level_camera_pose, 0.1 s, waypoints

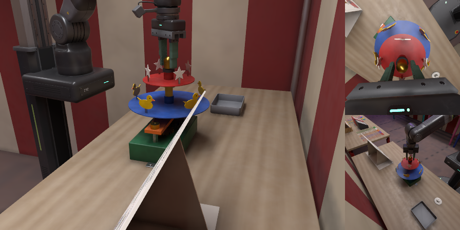R -13 173 838, 0 100 0, -55 0 84, 43. Base. Camera 426, 0 38 93, 100 1 0
R497543459500600500445500584043 B500500500

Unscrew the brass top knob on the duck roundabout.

R497544459500600500491500600043 B500501500
